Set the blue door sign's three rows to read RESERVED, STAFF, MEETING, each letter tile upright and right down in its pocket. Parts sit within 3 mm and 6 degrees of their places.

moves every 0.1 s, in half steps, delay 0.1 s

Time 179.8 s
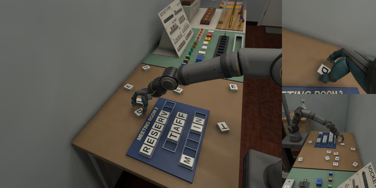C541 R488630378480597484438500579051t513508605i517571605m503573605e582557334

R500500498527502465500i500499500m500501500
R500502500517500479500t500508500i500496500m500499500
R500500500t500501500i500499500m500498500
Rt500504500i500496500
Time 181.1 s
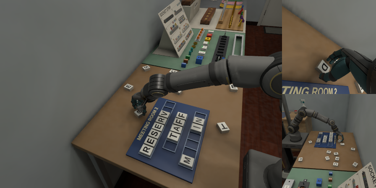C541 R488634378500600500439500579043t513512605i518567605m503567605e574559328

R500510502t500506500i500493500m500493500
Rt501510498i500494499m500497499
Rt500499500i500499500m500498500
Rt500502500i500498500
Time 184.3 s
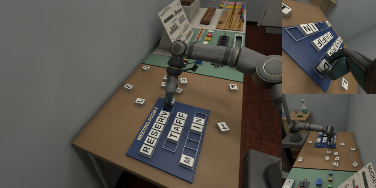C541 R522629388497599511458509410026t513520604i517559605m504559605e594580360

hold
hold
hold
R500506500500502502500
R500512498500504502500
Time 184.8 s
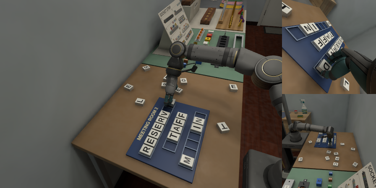C541 R522630388498599511459509409026t513519604i518558605m504559605e594581361

R501512496
R501508492
R501504496493500497500
R500506502485500496500
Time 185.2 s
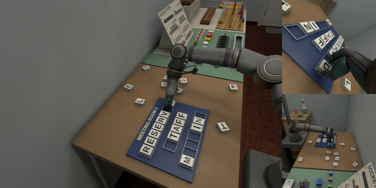C541 R522632387497599511457508410026t513519604i518558605m504559605e595580361

R499510506481500495500
R499512506483500497500
R499514504
R498514502
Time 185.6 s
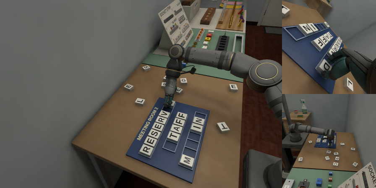C541 R522633387499600501457500410026t512519604i518558605m504558605e591585362

hold
Rt502518495i499490497m500494498
Rt501506499i500496499m500498499
R500506502t500499500i500501500m500501500
R500502502t500499500i500501500
R500500502t500499500i500502500m500502501
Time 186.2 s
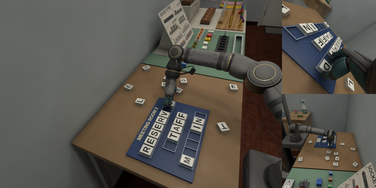C541 R522634388499600500457500410029t512517604i518559605m504559605e590586362

R500498500t500498500i500502500m500503501
Rt500495500i500505500m500506500
Rt500497500i500504500m500506500
Ri500502500m500502500
hold
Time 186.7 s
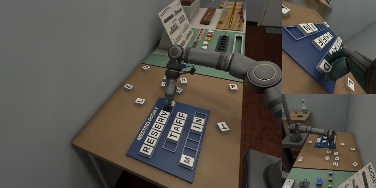C541 R522634388500600500457500410038t512514604i518564605m504564605e590586362

Rt500501500
R500492500
R500484500
R500472500
R498464500
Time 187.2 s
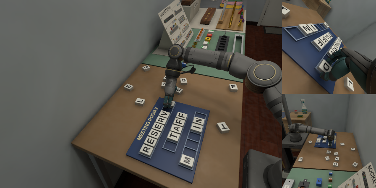C541 R522633388500600500457500410037t512514604i518564605m504564605e590586362

R500468500
R500478500
hold
hold
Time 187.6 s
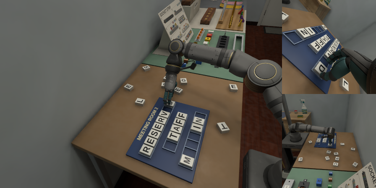C541 R522627388499600500457500410037t512515604i518564605m504564605e589584361

hold
hold
B500494500
B500483500
B500470500
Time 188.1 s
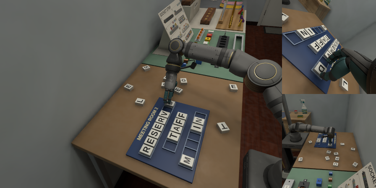C541 R522627388500600500457500410037t512515604i518564605m504564605e590584362

B500459500
B500449500
B500441500
B500436501
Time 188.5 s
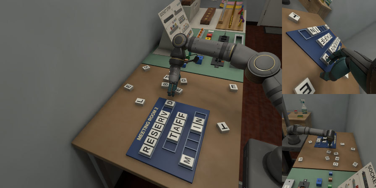C541 R529627402500600500457500410037t512515604i518564605m504564605e596584376

B500433501
B500432500
B500433500
B500437500
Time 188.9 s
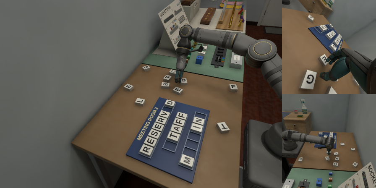C541 R541627427500600500457500410037t512515604i518564605m504564605e608584400

B500443500
B500452500
R498498498 B500462501
B500474501
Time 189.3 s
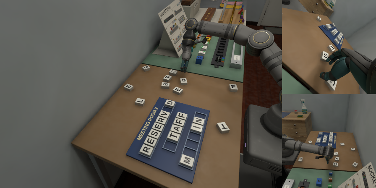C541 R551627449499600500457500410037t512515604i518564605m504564605e618584422

B500486500
hold
hold
hold
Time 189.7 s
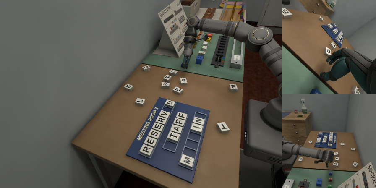C541 R554627455500600500457500410037t512515604i518564605m504564605e621584428

hold
R500498498
R496496488500494500500
R489494471500486500500t500497500i500503500m500503500
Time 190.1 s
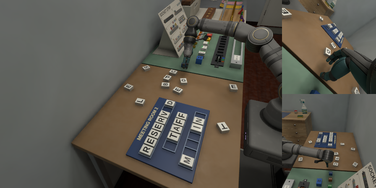C541 R554627454500600500457500410037t512515604i518564605m504564605e621584428

R476500439500470500500t500493500i500507500m500507500
R467508408500456500500
R465518394500448500500
R470520399500452500500
